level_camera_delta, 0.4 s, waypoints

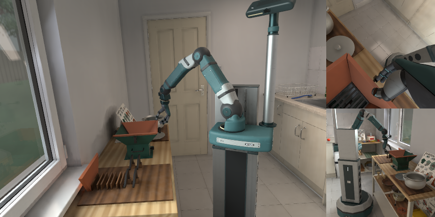R -56 423 1417, -68 73 1, 73 67 15, 24, tips 15 28 124, 21 65 125, 4 70 125. Base. Camera 668, -1 23 97, 100 6 0

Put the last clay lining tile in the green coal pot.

R464487459509460502499t500499500i500501500m499496500 B500500500
